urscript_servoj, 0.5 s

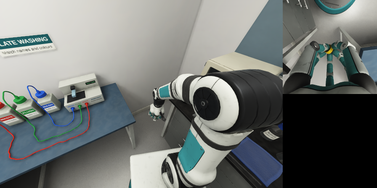R joints -1 2 136 0 42 -44, 413 8 913, 0 0 -100, 70 71 0, 14, tips 0 -16 146, 18 -5 147, 8 12 146, -9 12 146, -19 -6 146. Torso joints 623. Base. Head -8 45. Camera 22 175 1571, 70 -10 -71, -14 -99 0
servoj([-0.0222, 0.0422, 2.3715, -0.0038, 0.7253, -0.7680])
rq_move(232)
set_thumb([0.000, -0.016, 0.146])
set_index([0.018, -0.005, 0.147])
set_middle([0.008, 0.012, 0.146])
set_ring([-0.009, 0.012, 0.146])
set_little([-0.019, -0.006, 0.146])
set_torso([0.623])
set_base([0.000, 0.000, 0.0000])
set_head([-0.1405, 0.7846])

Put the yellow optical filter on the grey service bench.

servoj([-0.0216, 0.0541, 2.3746, -0.0039, 0.7099, -0.7686])
rq_move(255)
set_thumb([0.000, -0.004, 0.140])
set_index([-0.002, -0.004, 0.135])
set_middle([0.007, 0.006, 0.143])
set_ring([-0.006, 0.006, 0.142])
set_little([0.001, -0.005, 0.135])
set_torso([0.674])
